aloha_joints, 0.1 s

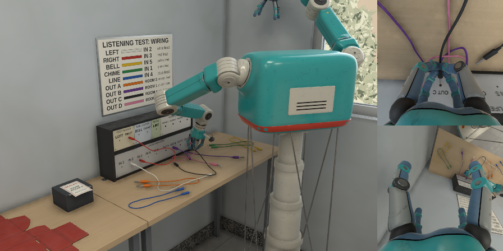R joints 136 27 -87 29 124 -114 -62, 480 -90 1487, 14 10 -98, -17 98 7, 126, tips 0 -73 123, 72 0 123, 0 72 123, -72 0 123. L joints 38 54 -69 105 38 -75 57, 419 318 822, 26 18 -95, -96 16 -23, 7, tips 0 7 120, 7 0 121, 0 -13 123, -15 0 123. Torso joints 550. Base. Camera -1316 776 1485, 93 -23 -29, -24 -97 -1
[0.667, 0.945, -1.199, 1.835, 0.656, -1.306, 0.999, 0.05, 0.000, 0.007, 0.120, 0.007, 0.000, 0.121, 0.000, -0.013, 0.123, -0.015, 0.000, 0.123, 2.367, 0.479, -1.524, 0.499, 2.161, -1.998, -1.077, 1.00, 0.000, -0.073, 0.123, 0.072, 0.000, 0.123, 0.000, 0.072, 0.123, -0.072, 0.000, 0.123, 0.550, 0.000, 0.000, 0.000]

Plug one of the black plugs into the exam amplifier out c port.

[0.667, 0.945, -1.199, 1.836, 0.656, -1.306, 1.000, 0.00, 0.000, -0.009, 0.110, -0.017, 0.000, 0.102, 0.000, 0.016, 0.102, 0.014, 0.000, 0.103, 2.367, 0.479, -1.524, 0.499, 2.161, -1.998, -1.077, 1.00, 0.000, -0.073, 0.123, 0.072, 0.000, 0.123, 0.000, 0.072, 0.123, -0.072, 0.000, 0.123, 0.550, 0.000, 0.000, 0.000]
